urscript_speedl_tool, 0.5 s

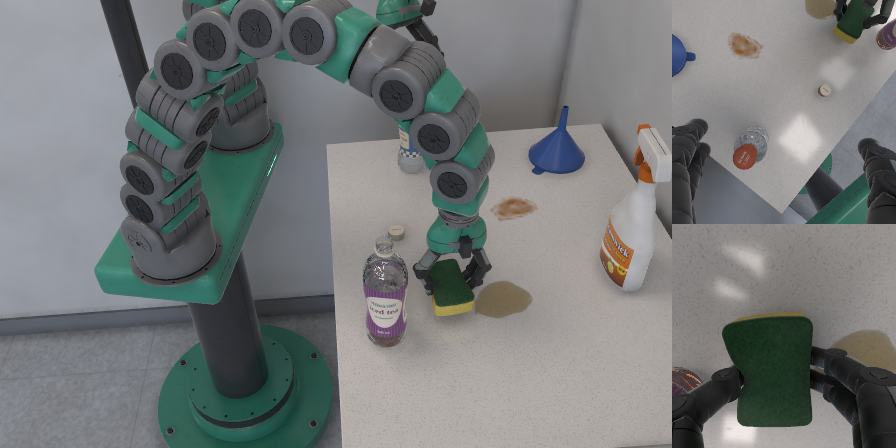R 141 816 756, -1 100 0, 98 1 22, 42, tips 0 -36 145, 12 23 146, -12 23 146. L 94 609 1088, 14 94 -30, -76 -9 -64, 126, tips 0 75 145, 12 -74 147, -12 -74 147. Camera 861, -4 66 75, 100 6 0

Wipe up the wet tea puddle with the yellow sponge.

speedl(in_tool([-0.043, 0.058, 0.046, 0.00, 0.00, 0.00]), a=5) # right
rq_move(207) # right
set_thumb([0.000, 0.002, -0.002]) # right
set_index([0.000, -0.002, -0.002]) # right
set_middle([0.000, -0.002, -0.002]) # right
speedl(in_tool([0.000, 0.000, 0.000, 0.00, 0.00, 0.00]), a=5) # left
rq_move(0) # left
set_thumb([0.000, 0.000, 0.000]) # left
set_index([0.000, 0.000, 0.000]) # left
set_middle([0.000, 0.000, 0.000]) # left
